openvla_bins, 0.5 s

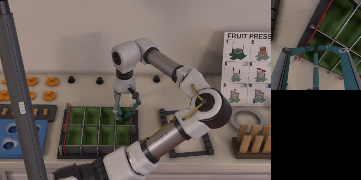R -49 98 1534, -5 74 67, -100 -3 -5, 15, tips 0 -13 199, 12 7 199, -12 7 198. Base. Camera 1980, 3 -74 -67

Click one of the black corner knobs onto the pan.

126 106 115 130 124 124 49 128 120 128 134 132 128 123 131 129 128 128 128
